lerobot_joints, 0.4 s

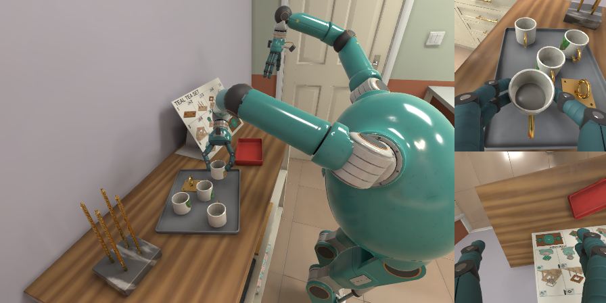R joints 148 87 -97 87 -67 103 121, 494 -353 314, 14 0 -99, 0 100 0, 126, tips 0 -75 146, 12 74 147, -12 74 147. L joints 130 27 -121 67 -62 108 76, 503 167 78, -30 67 -68, 91 41 -1, 52, tips 0 37 146, 12 -32 147, -12 -32 147. Torso joints 419. Base. Camera 102 743 574, 45 -72 -53, -86 -50 -5
{"right_j1.pos": 147.6, "right_j2.pos": 87.0, "right_j3.pos": -97.1, "right_j4.pos": 87.3, "right_j5.pos": -67.1, "right_j6.pos": 103.3, "right_j7.pos": 120.8, "right_grip.pos": 100, "right_thumb_x.pos": 0.0, "right_thumb_y.pos": -74.9, "right_thumb_z.pos": 145.6, "right_index_x.pos": 11.5, "right_index_y.pos": 73.6, "right_index_z.pos": 146.7, "right_middle_x.pos": -11.5, "right_middle_y.pos": 73.6, "right_middle_z.pos": 146.7, "left_j1.pos": 130.3, "left_j2.pos": 27.2, "left_j3.pos": -120.5, "left_j4.pos": 67.2, "left_j5.pos": -62.1, "left_j6.pos": 107.6, "left_j7.pos": 75.5, "left_grip.pos": 41, "left_thumb_x.pos": 0.0, "left_thumb_y.pos": 36.8, "left_thumb_z.pos": 145.6, "left_index_x.pos": 11.5, "left_index_y.pos": -32.3, "left_index_z.pos": 146.6, "left_middle_x.pos": -11.5, "left_middle_y.pos": -32.4, "left_middle_z.pos": 146.7, "t1.pos": 419.3, "forward.pos": 0.0, "left.pos": 0.0, "turn_left.pos": 0.0}

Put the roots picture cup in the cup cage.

{"right_j1.pos": 147.6, "right_j2.pos": 87.0, "right_j3.pos": -97.1, "right_j4.pos": 87.3, "right_j5.pos": -67.1, "right_j6.pos": 103.2, "right_j7.pos": 120.8, "right_grip.pos": 100, "right_thumb_x.pos": 0.0, "right_thumb_y.pos": -74.9, "right_thumb_z.pos": 145.6, "right_index_x.pos": 11.5, "right_index_y.pos": 73.6, "right_index_z.pos": 146.8, "right_middle_x.pos": -11.5, "right_middle_y.pos": 73.6, "right_middle_z.pos": 146.8, "left_j1.pos": 136.9, "left_j2.pos": 35.9, "left_j3.pos": -121.5, "left_j4.pos": 69.9, "left_j5.pos": -69.8, "left_j6.pos": 109.5, "left_j7.pos": 60.5, "left_grip.pos": 29, "left_thumb_x.pos": 0.0, "left_thumb_y.pos": 27.6, "left_thumb_z.pos": 144.4, "left_index_x.pos": 11.5, "left_index_y.pos": -24.7, "left_index_z.pos": 145.5, "left_middle_x.pos": -11.5, "left_middle_y.pos": -24.7, "left_middle_z.pos": 145.5, "t1.pos": 419.3, "forward.pos": -0.1, "left.pos": 0.1, "turn_left.pos": 0.0}
